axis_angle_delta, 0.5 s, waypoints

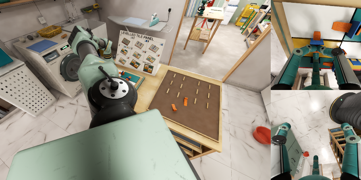R 345 -476 268, 0 0 -100, 0 100 0, 142, tips 0 -82 147, 71 41 147, -71 41 147. L 70 783 55, -7 -6 -100, 97 -23 -5, 5, tips 0 11 145, 7 -1 144, -11 -6 147. Base. Head 71 50. Camera 48 74 644, 21 61 -77, 95 -33 0

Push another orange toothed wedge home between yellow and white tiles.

right position: -0.1 0.0 0.0
left position: 0.0 0.0 0.4; rotation: 0.52 -0.60 -0.61 6.2; gripper: 4.4; thumb: 0.0 2.3 0.1; index: 2.0 -1.4 0.2; middle: -1.8 -1.1 -0.1
base: 0.0 0.0 0.0
head: -0.1 0.0
